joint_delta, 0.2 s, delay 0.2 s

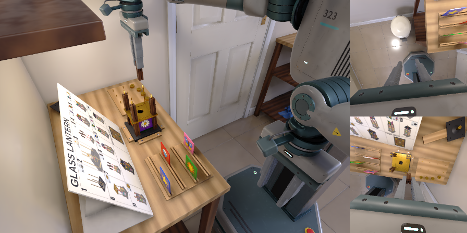R joints 82 68 -70 112 91 -103 39, 527 -424 272, 1 -1 -100, 7 -100 1, 17. L joints 88 38 -94 137 85 -88 103, 407 141 178, 0 0 -100, 6 -100 0, 46. Torso joints 756. Base. Camera 719 265 630, -33 -67 -66, -90 45 -1

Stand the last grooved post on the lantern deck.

R505494475511499521518493 L501500501501501500500500 B500500500
